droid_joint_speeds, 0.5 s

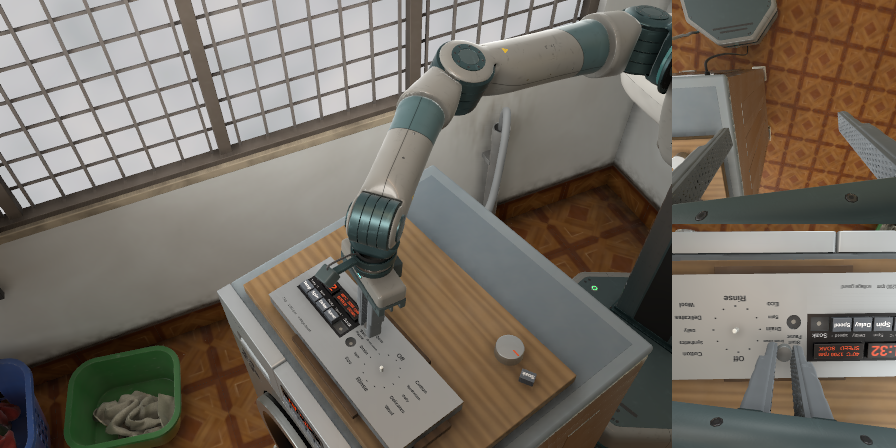R joints 103 18 -109 49 -74 83 43, 815 -214 97, 8 -2 -100, -25 -97 0, 17. L joints 120 49 -90 110 -64 104 -116, 510 262 268, 0 0 -100, 0 100 0, 128. Torso joints 711. Camera 1179 242 1049, -37 -53 -76, -76 64 -8

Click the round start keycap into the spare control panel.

[-0.08, -0.10, 0.04, -0.34, 0.00, 0.02, -0.40, 1.00, 0.00, 0.00, 0.00, 0.00, 0.00, 0.00, 0.00, 0.00, 0.000]
